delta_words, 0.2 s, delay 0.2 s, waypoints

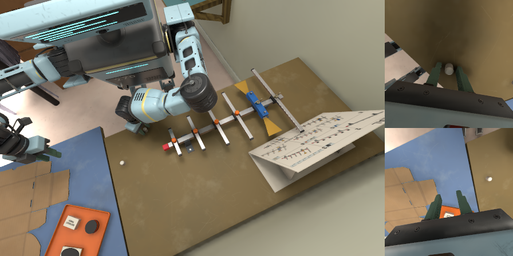R -586 586 171, 0 100 0, 96 0 29, 36. L -307 761 350, 0 100 0, -45 0 -89, 36. Base. Camera 779, -8 91 41, 100 9 0

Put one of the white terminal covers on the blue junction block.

R right 1 up 1 tipaway 0 L right 0 close 36 B500500500
